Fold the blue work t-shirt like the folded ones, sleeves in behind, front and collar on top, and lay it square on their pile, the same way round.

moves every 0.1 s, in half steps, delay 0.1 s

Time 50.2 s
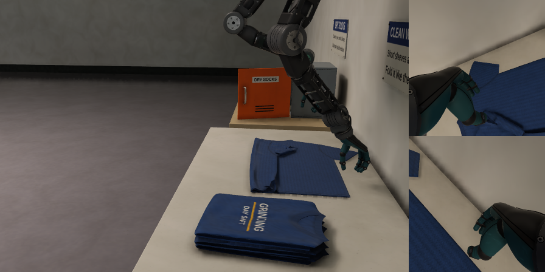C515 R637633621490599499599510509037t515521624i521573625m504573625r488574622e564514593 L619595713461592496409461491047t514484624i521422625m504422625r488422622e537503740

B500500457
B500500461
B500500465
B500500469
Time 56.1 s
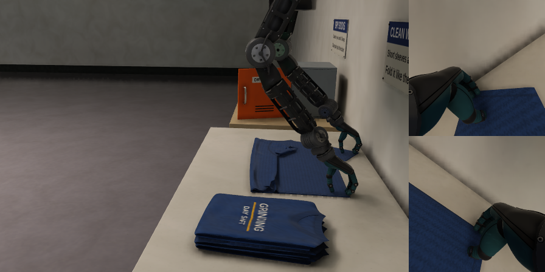C515 R622647601500600500599500485037t515521624i521573625m504573625r488574622e547525606 L668647713500600500401500516038t515480624i521427626m504427626r488426622e587531738

R499506501 L500506500
R499506501m500501500 L499508501m500499500
L497506500t500499500
Rt500500501m500501501
Lt500498500i500498500
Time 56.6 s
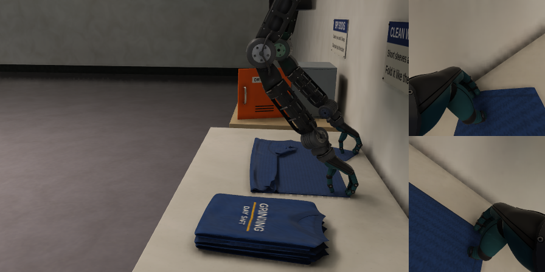C515 R623647601500600500599500485038t515520624i521573625m504573625r488574622e547525606 L668647713500600500401501516038t515481624i521428625m504427625r488426622e588531737

Rt500500501m500501501 Lm499498500
Ri500501500
Rm500502500
hold
Rt500501500m500501500r500497500 Lr500503500
R496504499t501506499i500498500m500498500r500494500 L497504503t501491499i500503500m501501500r500505500
R493504499t501512497i500494499m500496499 L494504503t502483496i500508498m501504499
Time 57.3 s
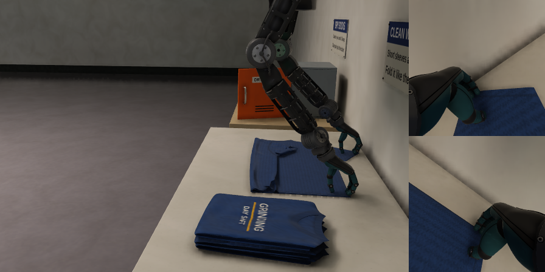C515 R623647601500600500599500485038t514521625i521573625m504573625r488572622e547525606 L668647713500600500401500516039t515480624i521427625m503426625r488428622e588532737

R492504500t502521495i500489498m500494499 L493504501t502474493i500514497m501507498r500503500
R493502501t503527491i500485496m500492498r500498500 L493504501t502475491i500515496m500509498r500503500
R493502501t502521493i499488497m500492499r500497500 L493502501t502483494i500511498m500508499r500503500
R494502500i499491498m500493499r500496500 L493502501t501492498i500507499m500506500r500505500
